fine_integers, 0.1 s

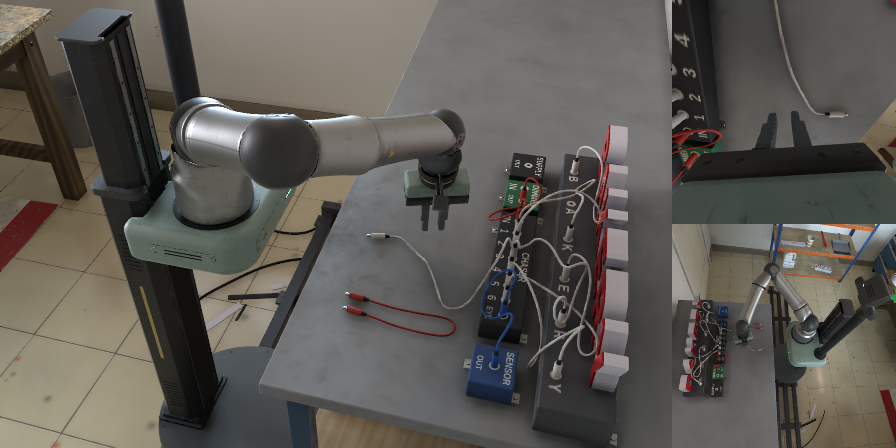R 443 78 887, -4 13 -99, -95 -31 0, 20. Base. Camera 589 -947 1764, -24 72 -65, 96 28 -4
44292,7791,88748,-24675,18001,1668,1979,0,0,0

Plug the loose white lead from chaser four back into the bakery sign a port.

44003,7772,88655,-24123,19069,1124,2741,1,22,0
